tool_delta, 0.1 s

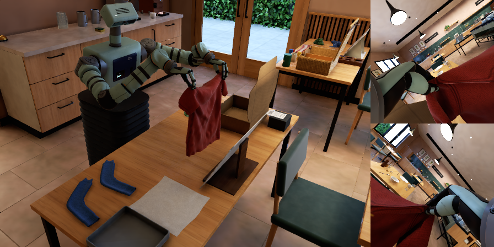R 44 511 1199, 46 83 -31, 69 -55 -47, 0, tips 11 35 105, 18 43 106, 2 44 105. L 208 555 1436, 30 85 -44, -77 48 41, 0, tips 11 -34 105, 18 -41 105, 3 -40 106. Base. Camera 968, 1 50 87, 100 -2 0

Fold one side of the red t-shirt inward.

R501511505498500500501t507538478i497476486m502488493 L501477482506488507500t507464479i495525485m501513492 B500500500
